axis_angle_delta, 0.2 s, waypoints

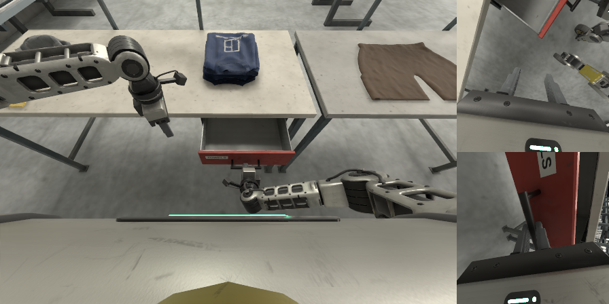R 362 -77 701, 79 -1 -61, 61 0 79, 14. L 402 191 951, 0 0 -100, -94 -35 0, 50. Base. Head 0 62. Camera 106 0 1336, 47 0 -88, 0 -100 0

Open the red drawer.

right position: -1.0 0.0 0.1; rotation: -0.30 0.95 0.06 0.6; gripper: 0.0
left position: -0.1 0.0 0.1; rotation: 0.03 -1.00 -0.05 0.1
base: -0.1 0.0 0.0
